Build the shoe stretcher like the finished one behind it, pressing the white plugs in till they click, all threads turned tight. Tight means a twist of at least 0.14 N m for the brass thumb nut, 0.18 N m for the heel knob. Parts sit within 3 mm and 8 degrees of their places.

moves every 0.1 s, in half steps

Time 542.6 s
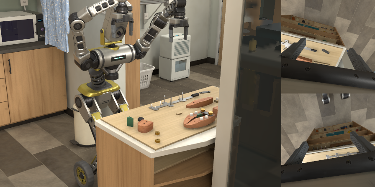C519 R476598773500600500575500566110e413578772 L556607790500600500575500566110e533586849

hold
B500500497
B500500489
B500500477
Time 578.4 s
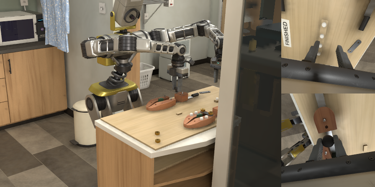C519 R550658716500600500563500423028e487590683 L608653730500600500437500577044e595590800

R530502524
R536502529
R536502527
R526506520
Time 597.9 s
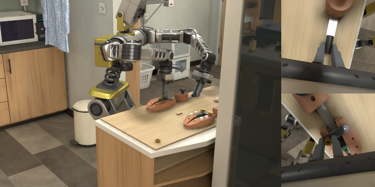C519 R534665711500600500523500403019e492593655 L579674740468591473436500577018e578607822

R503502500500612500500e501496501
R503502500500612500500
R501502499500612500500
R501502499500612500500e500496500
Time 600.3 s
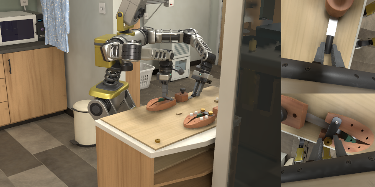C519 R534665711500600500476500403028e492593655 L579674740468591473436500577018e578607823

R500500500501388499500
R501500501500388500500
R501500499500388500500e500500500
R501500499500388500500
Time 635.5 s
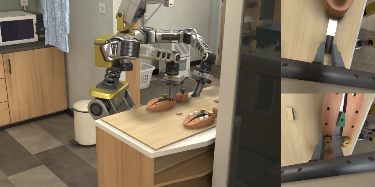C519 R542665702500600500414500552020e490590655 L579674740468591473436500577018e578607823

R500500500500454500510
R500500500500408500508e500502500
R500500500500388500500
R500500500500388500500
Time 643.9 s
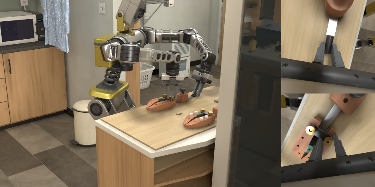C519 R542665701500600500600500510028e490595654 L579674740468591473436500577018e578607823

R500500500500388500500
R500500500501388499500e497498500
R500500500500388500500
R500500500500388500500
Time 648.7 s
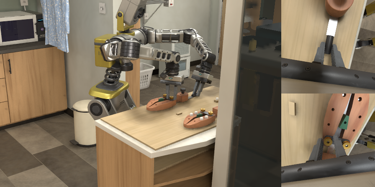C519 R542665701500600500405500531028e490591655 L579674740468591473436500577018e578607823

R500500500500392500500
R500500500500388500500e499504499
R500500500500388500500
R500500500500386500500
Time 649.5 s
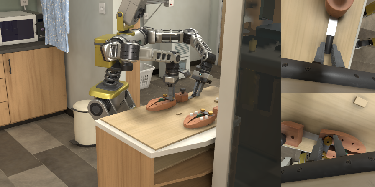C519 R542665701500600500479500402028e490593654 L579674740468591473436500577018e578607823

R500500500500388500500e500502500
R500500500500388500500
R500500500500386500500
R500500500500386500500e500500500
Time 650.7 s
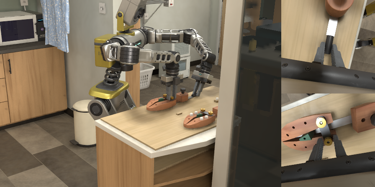C519 R542665701500600500575500566028e490596653 L579674740467591473436500577018e578607823

R500500500500388500500e500500500
R500500500500388500500
R500500500500388500500
R500500500500388500500e501502501
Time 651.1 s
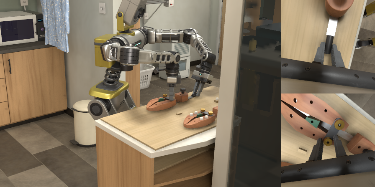C519 R542665702500600500501500600028e490597653 L579674740467591473436500577018e578607823

R501500499500388500500
R500500500500394500500
R500500500500434500500
R500500500500476500500
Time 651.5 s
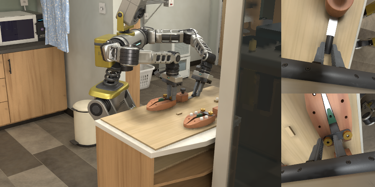C519 R542665701500600500445500584028e489597653 L579674740467591473436500577018e578607823

hold
hold
R500500500500546500472e503492503
R500500500499594501500
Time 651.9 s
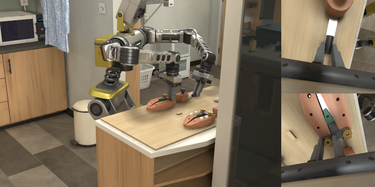C519 R542665701500600500454500589023e489597653 L579674740467591473436500577018e578607823

R500500500499612501500
R500500500500612500500
R500500500500612500500e497492500
R500500500500612500500
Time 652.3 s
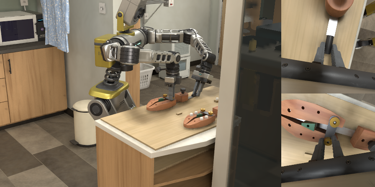C519 R542665701500600500545500590019e490596653 L579674740467591473436500577018e578607823

R500500500500614500500
R500500500500614500500
R500500500500612500500e501494501
R500500500500612500500
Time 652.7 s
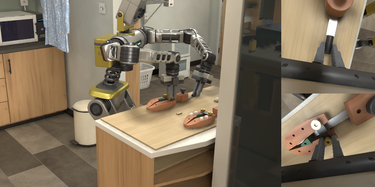C519 R542665701500600500593500537019e490596653 L579674740467591473436500577018e578607823

R500500500500612500500
R500500500500612500500e503496503
R500500500500614500500
R500500500500614500500
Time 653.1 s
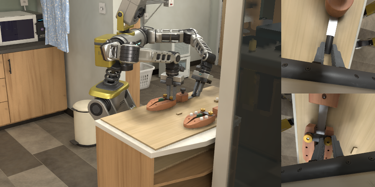C519 R542665701500600500589500455019e490595654 L579674740467591473436500577018e578606822

R500500500501612501500e500492503
R500500500501612501500
R500500500500614500500
R500500500499614501500
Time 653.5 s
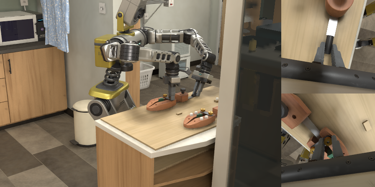C519 R542665701500600500516500401019e490594654 L579674740467591473436500577018e578607823

R500500500500612500500
R500500500500612500500e501492501
R500500500500612500500
R500500500501612501500
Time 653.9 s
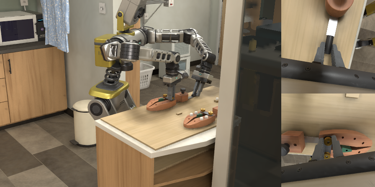C519 R542665701500600500438500421019e490593654 L579674740467591473436500577018e578606823

R500500500501614501500e501490504
R500500500500614500500
R500500500500612500500
R500500500500612500500
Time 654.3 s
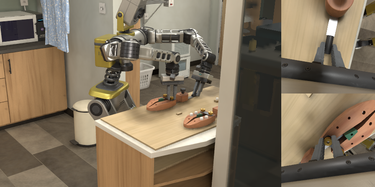C519 R542665701500600500400500494019e490591654 L579674740467591473436500577018e578607823

R500500500500612500500
R500500500500606500500e503492503
R500500500500566500500
R500500500500524500500
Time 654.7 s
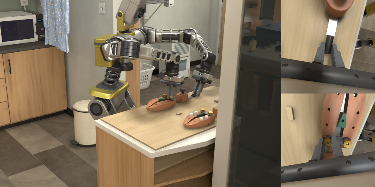C519 R542665701501600500414500551019e490590655 L579674740467591473436500577018e578606823

hold
hold
R500500500500452500510
R500500500500404500509
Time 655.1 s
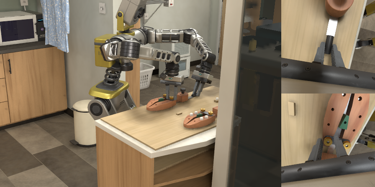C519 R542665702500600500408500540030e490591655 L579674740467591473436500577018e578607823

R500500500500386500500
R500500500500384500500e501502501
R500500500500382500500
R501500501500382500500
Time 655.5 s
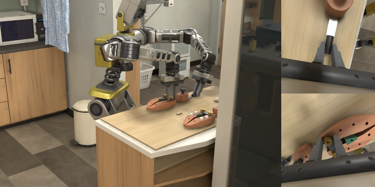C519 R542665702500600500415500447028e490592654 L579674740467591473436500577018e578607823

R500500500500384500500
R500500500500384500500e499500499
R500500500500384500500
R500500500500382500500
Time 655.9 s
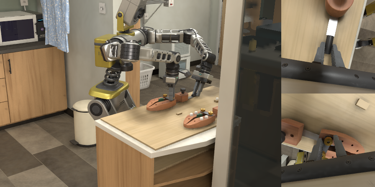C519 R542665702500600500485500401028e490593654 L579674740467591473436500577018e578607823

R500500500501382499500
R500500500501384499500e499502499
R500500500500384500500
R500500500500384500500
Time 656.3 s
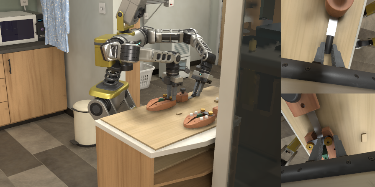C519 R542665702500600500566500425028e490594654 L579674740467591473436500577018e578606822

R500500500500384500500e499504499
R500500500500384500500
R500500500500382500500
R500500500501382499500e500504500
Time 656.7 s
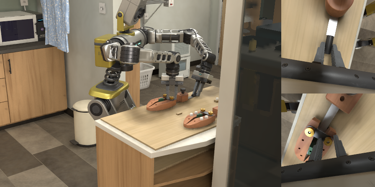C519 R542665701500600500600500502028e490596654 L579674740467591473436500577018e578607823

R500500500501384499500
R500500500500384500500
R500500500500384500500e500500500
R500500500500392500500
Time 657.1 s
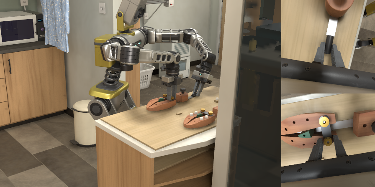C519 R542665702500600500564500576028e490596653 L579674740467591473436500577018e578607823

R500500500500432500500
R500500500500474500500
hold
hold
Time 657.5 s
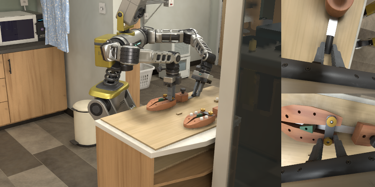C519 R542665702500600500547500588028e490596653 L579674740467591473436500577018e578607823

R500500500500550500472
R500500500500598500500e503496503
R500500500500614500500
R500500500500616500500
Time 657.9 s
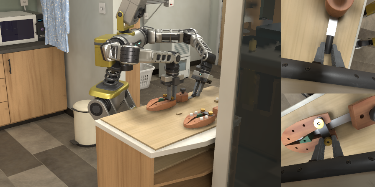C519 R542665702500600500592500540019e490596653 L579674740467591473436500577018e578606823

R500500500500618500500e503496503
R500500500500616500500
R500500500500616500500e499490501
R500500500500616500500
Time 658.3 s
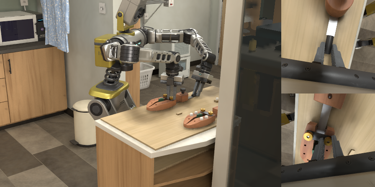C519 R542665702500600500594500466019e490595654 L579674740467591473436500577018e578607823

R500500500500616500500
R500500500500618500500
R500500500501618501500e503496503
R500500500501616501500
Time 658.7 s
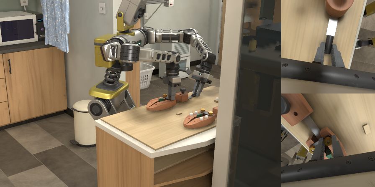C519 R542665701500600500525500403019e490594654 L579674740467591473436500577018e578607823

R500500500500616500500
R500500500500618500500e499490501
R500500500500620500500
R500500500500618500500
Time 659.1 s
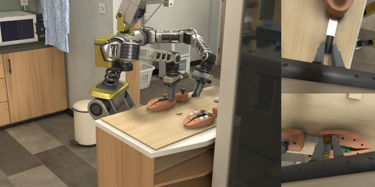C519 R542665701500600500451500413020e490593654 L579674740467591473436500577018e578607822

R500500500500618500500
R500500500500620500500e501492501
R500500500501618501500
R500500500501618501500
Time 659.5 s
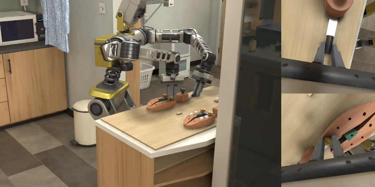C519 R542665701500600501400500491020e490592654 L579674740467591473436500577018e578607822

R501500499500618500500e501490504
R500500500499610501500
R500500500500572500500
hold
